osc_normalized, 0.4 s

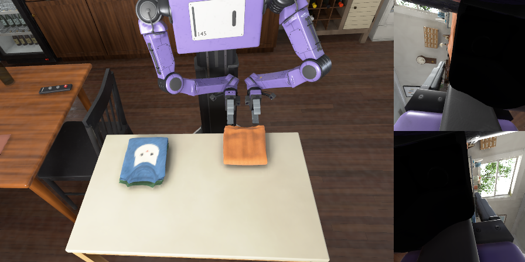R 242 39 8, 99 -10 -13, 13 -1 99, 72. L 252 156 8, 99 -9 -13, -13 2 -99, 69. Base. Camera 1061 -52 894, -65 -6 -76, 2 100 -9

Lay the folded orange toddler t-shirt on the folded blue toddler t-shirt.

[0.115, -0.010, -0.042, 0.000, -0.001, 0.010, -0.57, 0.098, -0.026, -0.041, -0.001, -0.001, 0.014, -0.57, 0.000, 0.000, 0.000]
